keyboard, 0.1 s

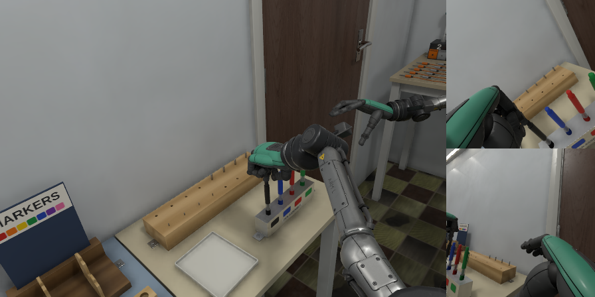R 330 468 854, -78 52 -34, -62 -70 35, 96, tips 15 -12 123, 21 106 124, 4 106 125, -13 107 122, -28 104 102. L 60 451 607, -17 96 21, 61 28 -74, 0, tips 21 -44 80, 17 -51 125, 6 -44 74, -10 -40 66, -22 -39 59. Base. Camera 610, -5 51 86, 100 10 0

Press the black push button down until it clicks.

L> r6
